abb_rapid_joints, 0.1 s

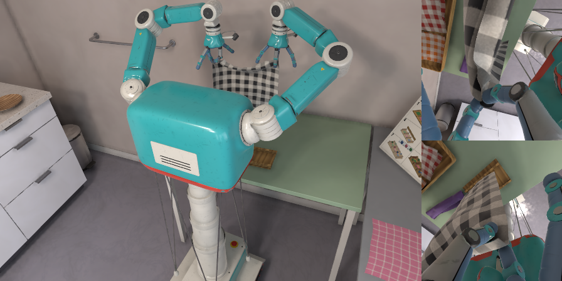R joints 106 59 -62 95 120 -108 -123, 405 -181 496, -3 7 -100, -98 -20 2, 0, tips 0 0 124, 76 0 122, 0 9 128, -75 0 122. L joints 122 44 -71 98 128 -98 154, 331 58 499, -1 0 -100, -37 -93 0, 0, tips 0 -5 113, 99 0 106, 0 -17 119, -96 0 108. Torso joints 521. Base. Camera -779 -566 1095, 66 41 -62, 47 -88 -9
T_ROB_R: MoveAbsJ [106.5,58.6,-62.3,95.0,120.0,-107.6,-123.5], vmax, fine, tool0;
T_ROB_R: g_MoveTo 0.0;
T_ROB_R: Set_thumb [0.0,0.1,123.5];
T_ROB_R: Set_index [75.6,0.0,121.7];
T_ROB_R: Set_middle [0.0,8.9,128.0];
T_ROB_R: Set_ring [-75.5,0.0,122.0];
T_ROB_L: MoveAbsJ [121.9,44.1,-71.0,98.5,127.9,-98.2,154.0], vmax, fine, tool0;
T_ROB_L: g_MoveTo 0.0;
T_ROB_L: Set_thumb [0.0,-5.1,113.3];
T_ROB_L: Set_index [98.7,0.0,106.1];
T_ROB_L: Set_middle [0.0,-17.2,119.2];
T_ROB_L: Set_ring [-95.9,0.0,108.3];
Set_torso [521.2];
Set_base [0.0,0.0,0.0];

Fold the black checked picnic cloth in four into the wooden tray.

T_ROB_R: MoveAbsJ [106.4,58.6,-62.3,94.9,119.8,-107.5,-123.6], vmax, fine, tool0;
T_ROB_R: Set_thumb [0.0,24.3,105.1];
T_ROB_R: Set_index [75.6,0.0,121.6];
T_ROB_R: Set_middle [0.0,-32.6,95.0];
T_ROB_R: Set_ring [-75.4,0.0,122.1];
T_ROB_L: MoveAbsJ [121.9,44.0,-71.1,98.3,127.8,-98.2,153.9], vmax, fine, tool0;
T_ROB_L: Set_thumb [0.0,-8.0,111.0];
T_ROB_L: Set_index [97.9,0.0,106.9];
T_ROB_L: Set_middle [0.0,-6.9,113.9];
T_ROB_L: Set_ring [-96.1,0.0,108.1];
Set_base [-48.4,0.0,0.0];
